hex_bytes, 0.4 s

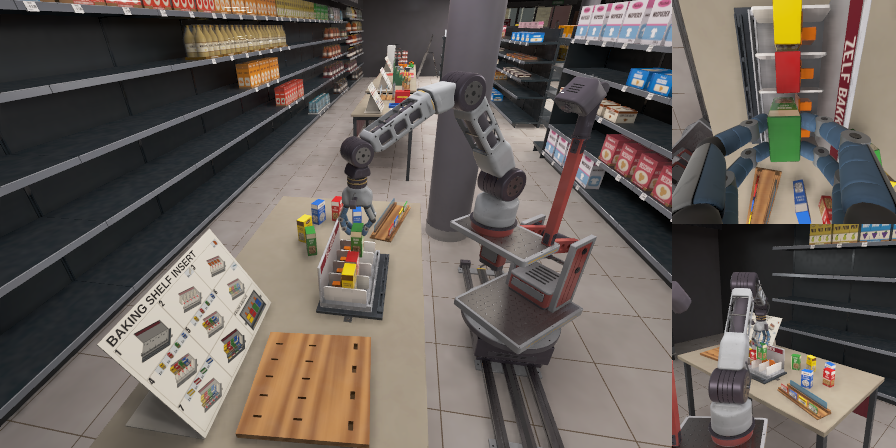R 49 557 956, 0 100 0, -98 0 19, 29, tips 19 -22 146, 18 23 146, -18 23 146, -18 -22 146. Base. Camera 747, -2 49 87, 100 4 0

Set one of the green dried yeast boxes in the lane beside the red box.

80D80A81A800800800E2A800800800800800800800800800800800800800800800
